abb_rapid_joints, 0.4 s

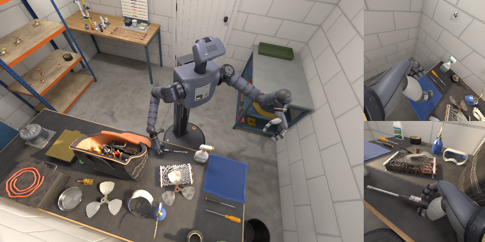R joints -51 -1 33 112 71 -36 -20, 197 -358 24, 27 42 -87, 84 -54 0, 28, tips 15 26 124, 24 68 125, 7 69 125, -10 40 59, -21 40 53. L joints 65 33 -25 105 62 -94 84, 586 129 538, 8 -76 -65, -93 -28 22, 49, tips 15 -15 124, 21 -79 125, 4 -79 126, -12 -80 122, -27 -82 109. Torso joints 758. Base. Camera 670 -516 1250, -45 30 -84, 49 87 5
T_ROB_R: MoveAbsJ [-51.3,-1.3,33.5,112.0,71.1,-35.9,-20.4], vmax, fine, tool0;
T_ROB_R: g_MoveTo 27.8;
T_ROB_R: Set_thumb [14.9,25.6,123.9];
T_ROB_R: Set_index [24.1,68.2,125.2];
T_ROB_R: Set_middle [6.8,68.5,125.3];
T_ROB_R: Set_ring [-9.8,40.2,58.6];
T_ROB_R: Set_little [-21.1,40.1,53.2];
T_ROB_L: MoveAbsJ [64.7,32.9,-25.0,104.9,62.0,-93.6,83.9], vmax, fine, tool0;
T_ROB_L: g_MoveTo 49.3;
T_ROB_L: Set_thumb [15.1,-14.9,124.0];
T_ROB_L: Set_index [21.0,-79.1,125.1];
T_ROB_L: Set_middle [4.1,-79.3,125.6];
T_ROB_L: Set_ring [-12.4,-79.8,121.6];
T_ROB_L: Set_little [-27.3,-82.2,109.2];
Set_torso [758.1];
Set_base [0.0,0.0,0.0];

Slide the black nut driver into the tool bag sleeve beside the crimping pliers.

T_ROB_R: MoveAbsJ [-54.0,3.2,37.1,125.6,62.9,-48.0,-6.1], vmax, fine, tool0;
T_ROB_R: g_MoveTo 13.2;
T_ROB_R: Set_thumb [18.0,55.4,113.3];
T_ROB_R: Set_index [21.7,52.0,120.2];
T_ROB_R: Set_middle [6.0,53.0,119.3];
T_ROB_R: Set_ring [-9.8,41.0,57.1];
T_ROB_R: Set_little [-21.1,41.5,51.2];
T_ROB_L: MoveAbsJ [64.6,32.9,-25.1,104.9,61.9,-93.5,83.8], vmax, fine, tool0;
T_ROB_L: g_MoveTo 49.4;
T_ROB_L: Set_thumb [15.2,-14.6,124.0];
T_ROB_L: Set_index [20.9,-79.6,124.9];
T_ROB_L: Set_middle [4.1,-79.3,125.7];
T_ROB_L: Set_ring [-12.5,-79.4,121.6];
T_ROB_L: Set_little [-27.2,-82.1,109.2];
Set_base [-0.1,0.0,0.0];
